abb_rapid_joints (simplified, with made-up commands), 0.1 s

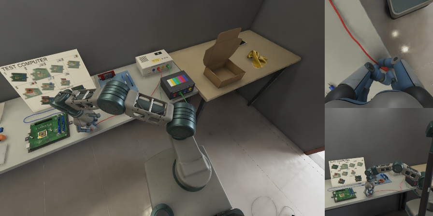R joints 0 -65 61 55 10 68 -59, 464 444 23, 3 -9 -100, -42 90 -9, 0, tips 0 28 121, 10 0 154, 0 45 158, -10 0 154. Torso joints 568. Base. Camera 9 143 729, 54 -16 -82, -28 -96 0
MoveAbsJ [-0.3,-65.0,60.9,55.0,10.4,67.6,-59.1], v10, fine, tool0;
g_MoveTo 0.0;
Set_thumb [0.0,28.0,121.0];
Set_index [10.0,0.0,154.1];
Set_middle [0.0,45.2,157.8];
Set_ring [-10.1,0.0,154.3];
Set_torso [568.0];
Set_base [0.0,0.0,0.0];

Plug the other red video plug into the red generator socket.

MoveAbsJ [-0.3,-65.0,60.4,55.1,10.6,68.0,-59.0], v20, fine, tool0;
Set_index [-5.8,0.0,144.2];
Set_middle [0.0,44.8,157.7];
Set_ring [5.2,0.0,145.3];
